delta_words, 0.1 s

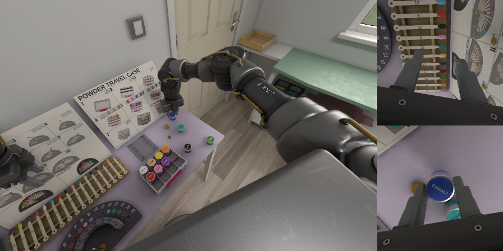R -90 599 555, -7 99 13, 87 0 49, 37. L -505 493 169, 0 100 0, -54 0 84, 46. Base. Camera 674, 0 78 62, 100 0 0

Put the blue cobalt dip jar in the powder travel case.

R right 3 up 26 near 52 ccw 14 close 9 L up 1 near 1 tipaway 0 B500500500
